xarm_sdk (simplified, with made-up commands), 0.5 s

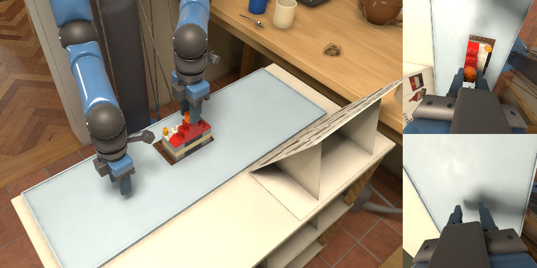R 463 -330 59, 0 0 -100, -100 0 0, 40. L 448 -96 154, 0 0 -100, -100 0 0, 30. Base. Camera 974 -502 804, -51 44 -74, 63 78 3
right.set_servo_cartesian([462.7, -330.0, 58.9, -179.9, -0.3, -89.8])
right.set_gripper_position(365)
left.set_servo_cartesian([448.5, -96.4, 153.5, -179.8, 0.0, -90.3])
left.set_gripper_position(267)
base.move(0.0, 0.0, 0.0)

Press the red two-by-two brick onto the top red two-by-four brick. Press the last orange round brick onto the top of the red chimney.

right.set_servo_cartesian([462.9, -329.7, 58.8, -179.9, -0.3, -89.8])
left.set_servo_cartesian([448.5, -96.6, 142.1, -179.8, 0.0, -90.3])
left.set_gripper_position(3)
base.move(-0.1, 0.0, 0.0)
